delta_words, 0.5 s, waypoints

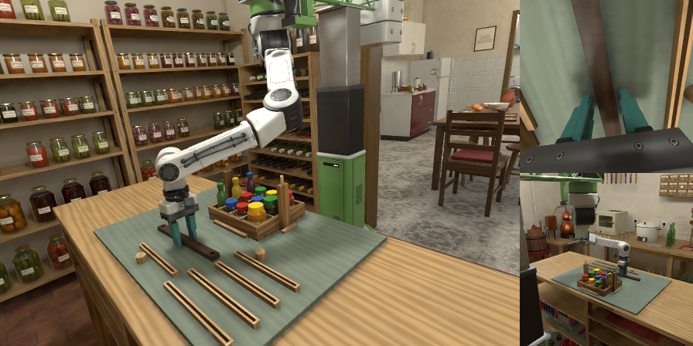R -254 401 745, 0 100 0, -69 0 -72, 41. Base. Camera 430, -3 29 96, 100 9 0

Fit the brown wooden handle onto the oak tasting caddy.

R down 2 close 40 B500500500
